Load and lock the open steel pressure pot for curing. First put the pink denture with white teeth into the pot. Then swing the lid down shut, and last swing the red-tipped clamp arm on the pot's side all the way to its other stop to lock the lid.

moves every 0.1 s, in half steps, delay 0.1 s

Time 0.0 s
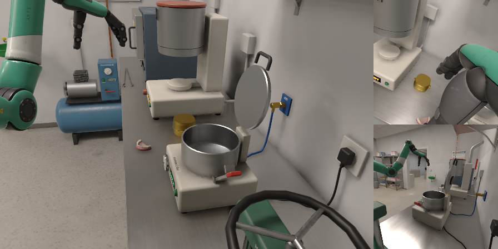C529 R428549479501597525595491529119t521486652i530630654m506630655

hold
Ri499500500m500498500
Ri497500500m500476498
Ri494500500m501446482
Ri493500499m502433454
Rm502451448
Rm502478462
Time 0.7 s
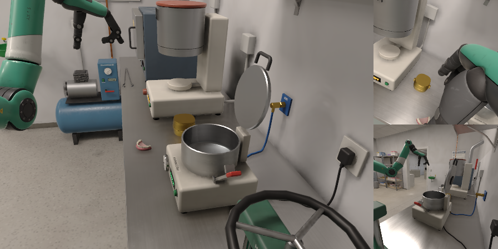C529 R428549479501597525595491530090t521486652i523627654m507566623

hold
Rm501498492
Ri499499500m500500494
R502508493502498499500t500506501i499494500m500500496
R508520485508496498500t500511501i500489500
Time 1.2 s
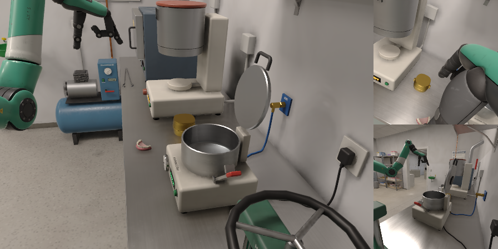C529 R428549479501597525595491530082t521486652i522623655m509554594

R517538474514494498500t500513501i500491499
R524556463518490498500t500513500i500495498
R530570455520486498500t500512500i500495499
R533580454520484498500t500513500i500490500
R537584457520484498500t500503500i500498500
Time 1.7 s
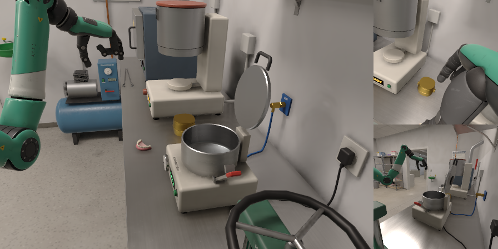C529 R434563470500592540591484537056t522506653i522610654m509554593

R540586462519486500500t500509500i500490500m500500498
R543588470516484503500t500501500i500497500m500501500
R545590475513482506500t500504500i500495500m500500501
R546590481509482508500t500505500i500495500m500500501
R546590487506484511500t500516499i501484499m500500497
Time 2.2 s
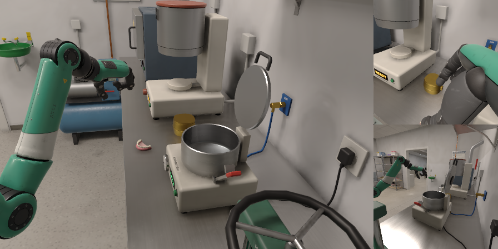C529 R446589461489584553584480550043t522514653i521600655m509554593

R549590495502484512500t500501500i500498500m500500499
R551588503498482513500t500497500i500505500m500500501
R552586506494480513500m500500502
R552586511489482512500
R548580512488484510500
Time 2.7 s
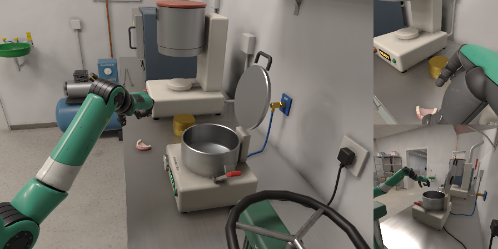C529 R457611461472584547577490563041t522516653i522599655m509554593

R542568512490486507500
R532550509494490506500
R521534506495492504500
R511518503
R504506501
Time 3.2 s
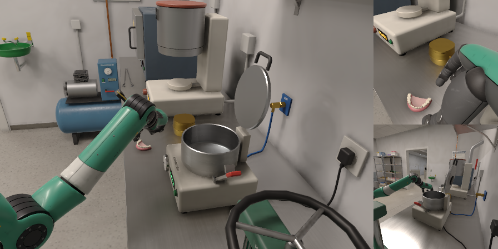C529 R466626463462584537570500571041t522516653i522600655m509554593

hold
hold
R499502503
R495512512
R491524524
R486538536500498500500
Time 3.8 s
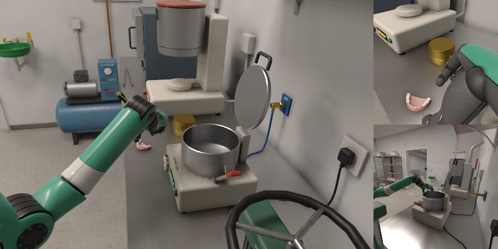C529 R466628464462585538570500571041t522516653i522600655m509554593

R482548543
R482552542500498500500
R484550536t500503500i500498500
R488544527t500505500i500496500m500500499
R488538516t500503500i500498500m500499500
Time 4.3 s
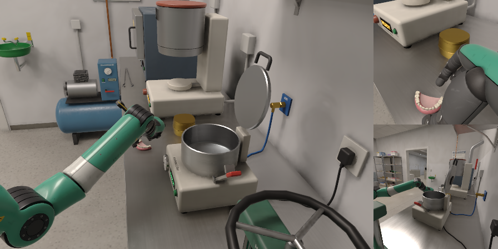C529 R461640475461585536569501573041t522516653i522600655m509554593

R488530510t500505500i500495500m500499500
R492524509i500495500m500500501
R497514503t500504500
Rt499503500i500495500
Rt499504500i500495500
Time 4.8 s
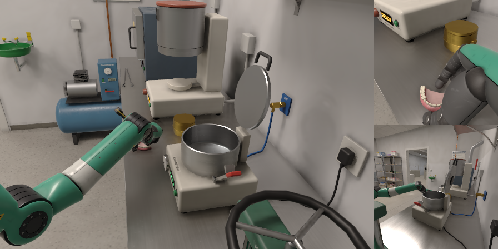C529 R459648478461585537569500573032t522522653i522593655m509554593

R500504500t499504500i500495500
Rt499505500i501495500
Rt499505500i501495500
Rt499505500i501495500
Rt499501500i500499500
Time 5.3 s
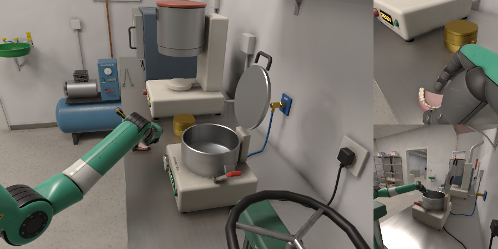C529 R459648478461585536569501573026t523524654i523586655m509554593

Rt499506499i500496499m500500499
Rt500512498i501491498m500499496
R500502500t500516497i502487497
R503488497499504498500m500500496
R508468493499508498500t500516497i502486497m500500496
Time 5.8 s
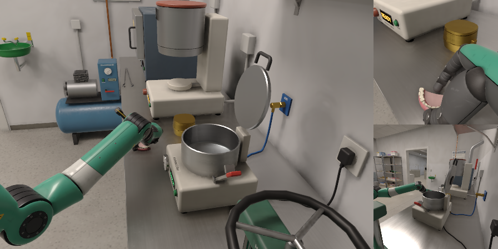C529 R459647477462585537570501572022t522526653i523584655m509554589

R515440489502514499500t500511498i501490498m500500496
R520424485502520499500t500507499i500494499m500500496
R526412483500526500500i500493499m500500496
R534406481501530502500t501509499i501491498m500500496
R540406481501532502500t501510499i501489498m500500496
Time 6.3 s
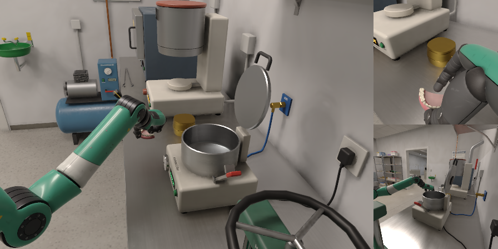C529 R465629474469584544581500558023t522526653i522585655m509554584

R542410480498534501500t501512498i502488497
R545418482498536501500t502514498i502487497m500501498
R547424483500536500500t502515497i502485496m500501498
R548430480500536500500m500502498
R548436478500536500500i502486497
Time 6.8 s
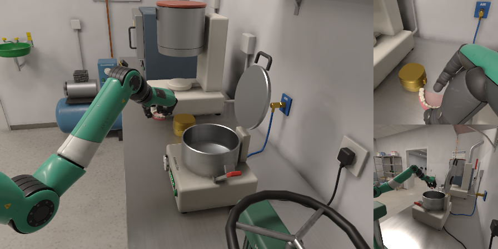C529 R478606469484584552596500528023t522526653i523584655m509555579

R548444472499536498500
R550452467499536498500
R550462461500536500500
R551470456500538500500
R553480449498538501500
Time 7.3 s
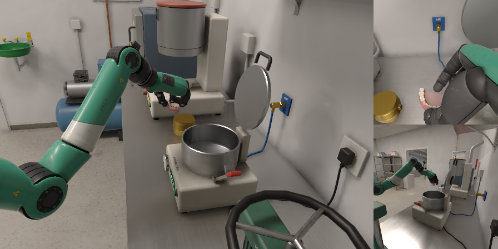C529 R492593460503583555600500494023t522527653i523585655m509556578

R554488445500536500500
R556496438499536498500
R555502434497536499500
R555506434500536500500
R555506434500536500500
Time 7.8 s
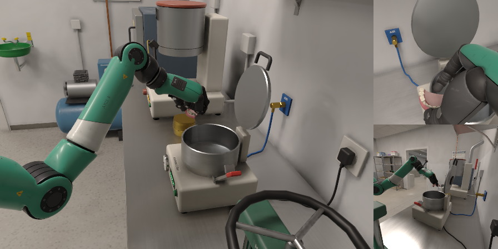C529 R508591443521583551592500461023t522527653i523585655m509556578

R548506441499534498500
R541504451499528498500
R531504465498520501500
R520502477498514501500t501512498i502487497
R509502489t501510498i501489497
